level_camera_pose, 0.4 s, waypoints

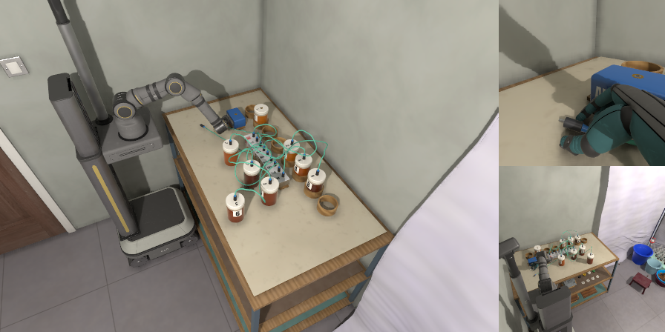R -172 1167 1451, -50 68 53, 69 -6 72, 15, tips 15 20 105, 13 58 106, 5 36 63. Base. Camera 1187, 0 73 68, 100 0 0
R457792613450568553569494572015t500500500i500500500m500500500 B500500500

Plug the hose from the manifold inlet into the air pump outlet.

R457793612449568552567494574000t496507499i499495500
